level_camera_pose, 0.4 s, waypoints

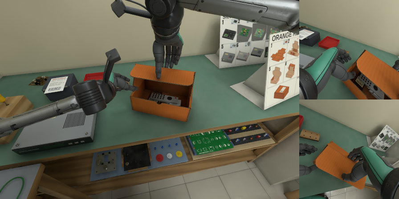R 34 225 372, -3 100 -9, 27 10 96, 61, tips 15 9 124, 21 84 125, 4 84 126, -13 85 122, -28 87 109. L -80 300 390, 59 62 51, 65 1 -76, 44, tips 15 -17 125, 21 -76 125, 4 -76 125, -13 -77 122, -28 -79 110. Base. Head 7 34. Camera 434, -1 70 71, 100 2 0
R508556343497600491527510596061t500500500i500500500m500500500r500500500l500500500 L480575348559562551565501424044t500500500i500500500m500500500r500500500l500500500 B500500500 E500500

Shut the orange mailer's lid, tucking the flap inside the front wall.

R509560345504599515528485595060l500499500 L461569344550581531545505411044t501501500i501500500
